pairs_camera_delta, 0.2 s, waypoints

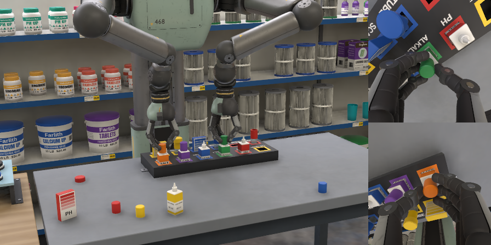R -71 72 1742, 3 97 24, -100 5 -6, 19, tips 0 -18 145, 23 13 145, 0 19 147, -23 12 145. L 142 53 1812, 2 97 24, 91 8 -42, 19, tips 0 15 144, 23 -10 144, 0 -22 147, -23 -9 144. Base. Camera 608, -3 -97 -25

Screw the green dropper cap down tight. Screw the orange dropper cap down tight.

R: position x=+0 y=+1 z=-1 rotation rx=+1.2 ry=+28.5 rz=+7.5 grip=-15 thumb thumb_x=+0 thumb_y=+14 thumb_z=-6 index index_x=+0 index_y=-5 index_z=-2 middle middle_x=+0 middle_y=-14 middle_z=-5 ring ring_x=+0 ring_y=-5 ring_z=-2 | L: position x=+0 y=+1 z=-1 rotation rx=+0.7 ry=+28.6 rz=+7.4 grip=-15 thumb thumb_x=+0 thumb_y=-5 thumb_z=-2 index index_x=+0 index_y=-1 index_z=+0 middle middle_x=+0 middle_y=+15 middle_z=-4 ring ring_x=+0 ring_y=-2 ring_z=+1 | base forward=+0 left=+0 turn_left=+0.0
